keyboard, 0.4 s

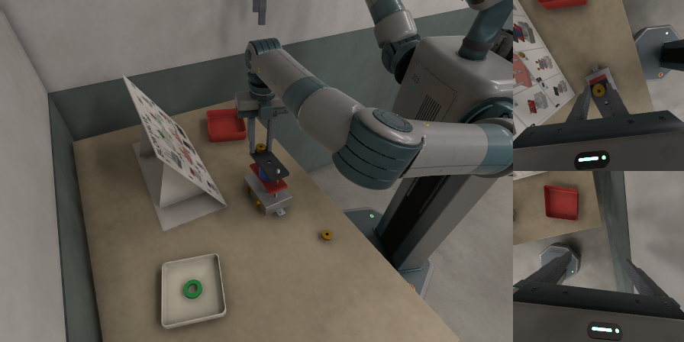R 16 347 1154, 0 100 0, -15 0 99, 128. L 23 533 630, 0 100 0, 98 0 20, 38. Base. Camera 694, 2 71 71, 100 -2 0

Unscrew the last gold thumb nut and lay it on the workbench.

L> e50
